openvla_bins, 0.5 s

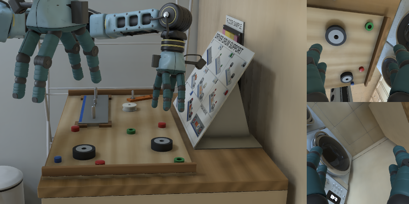R -142 -31 681, -1 96 29, 50 -24 83, 112, tips 19 -66 131, 19 66 131, -19 66 131, -19 -66 131. L 35 7 1134, -9 100 2, 21 4 -98, 112, tips 19 66 131, 19 -66 131, -19 -66 131, -19 66 131. Base. Camera 473, 1 -96 -29

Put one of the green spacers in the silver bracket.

128 128 128 128 128 128 255 128 128 128 128 128 128 128 128 128 128 128 128 158 116 94 170 124 106 255 128 128 128 128 128 128 128 128 128 128 128 128 128 128 128
